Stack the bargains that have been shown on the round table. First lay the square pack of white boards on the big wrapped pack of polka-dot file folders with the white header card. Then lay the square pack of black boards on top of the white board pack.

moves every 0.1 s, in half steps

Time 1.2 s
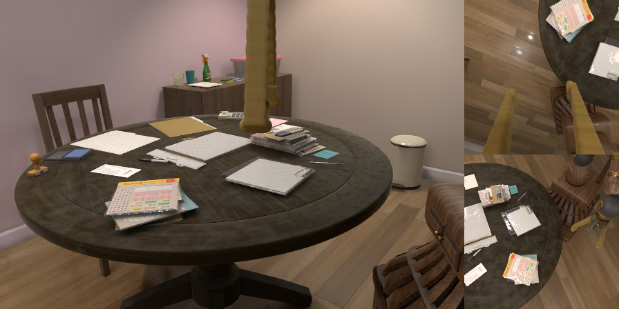C519 R511535390500600500521500598140

R500500500500500500460
R502506513504498498460
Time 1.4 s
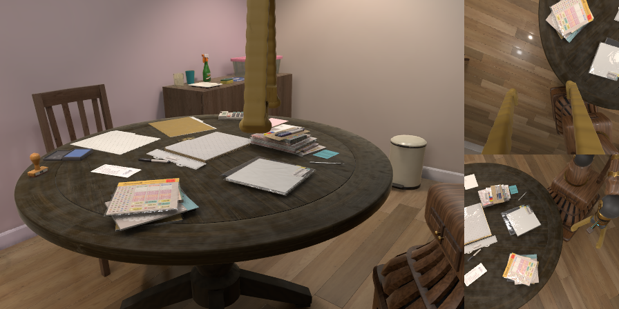C519 R511535390500600500520500598140

R505516534511498496460
R508528560520496496500
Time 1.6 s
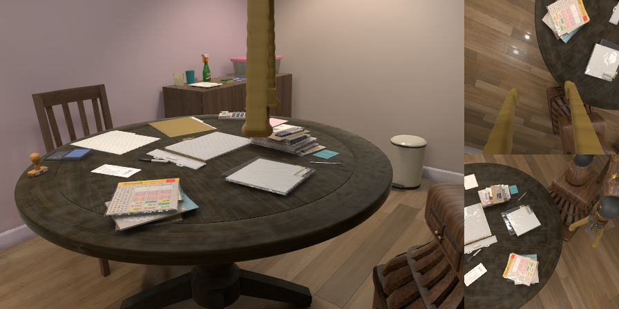C519 R512538395502600505519494598129

R511538581527492497460
R512544593532490497460
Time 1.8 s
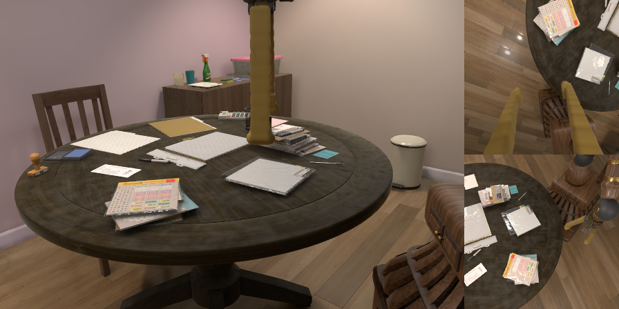C519 R513542405502599516516484597111

R512548598534490495460
R512548601532490497460
